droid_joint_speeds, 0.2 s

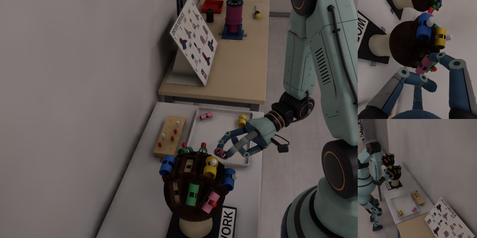R joints 69 37 141 67 77 -147, 259 -120 201, 68 67 -30, 58 -25 78, 52, tips 0 29 102, 32 17 146, -31 20 147. Torso joints 307. Base. Camera 223 491 867, 21 -73 -65, -97 -23 -5

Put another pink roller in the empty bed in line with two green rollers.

[-0.04, 0.02, 0.04, 0.06, -0.06, -0.03, 0.74, 0.000, 0.000, 0.000, 0.000, 0.000, 0.000, 0.000, 0.000, 0.000, 0.000, 0.000, 0.000, 0.00]
